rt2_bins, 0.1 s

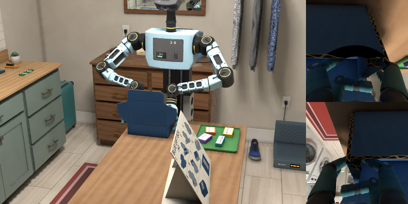R 492 -99 902, 57 5 -82, -8 100 0, 7, tips 19 -12 130, 19 11 128, -19 -19 82, -19 -49 131. L 480 117 899, 58 5 -81, -9 100 0, 43, tips 17 29 131, 19 -30 125, -19 19 85, -19 48 131. Base. Camera 2436 726 1842, -88 -31 -36, -33 94 -1

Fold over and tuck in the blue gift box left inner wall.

0 128 128 128 128 128 128 254 128 128 128 128 128 128 128 128 128 128 128 128 128 128 128 128 128 128 157 128 128 128 128 128 128 128 130 126 128 128 128 128 128 128
